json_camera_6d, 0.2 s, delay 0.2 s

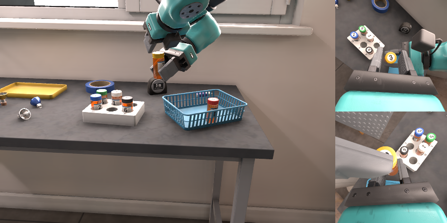R -20 -110 756, -68 70 -23, -59 -33 74, 31. L -28 -181 714, -33 30 89, 88 -25 41, 40. Camera 335, 2 -92 -38
{"right": {"position": [-0.020, -0.110, 0.756], "rotation": [-0.438, -0.639, -0.632, -0.589, -0.326, 0.739], "gripper": 0.031}, "left": {"position": [-0.028, -0.181, 0.714], "rotation": [-0.349, -0.920, 0.179, 0.876, -0.252, 0.410], "gripper": 0.040}}

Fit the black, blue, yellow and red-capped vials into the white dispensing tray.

{"right": {"position": [-0.021, -0.110, 0.755], "rotation": [-0.438, -0.640, -0.632, -0.589, -0.326, 0.739], "gripper": 0.021}, "left": {"position": [-0.030, -0.169, 0.731], "rotation": [-0.317, -0.927, 0.199, 0.886, -0.215, 0.411], "gripper": 0.021}}
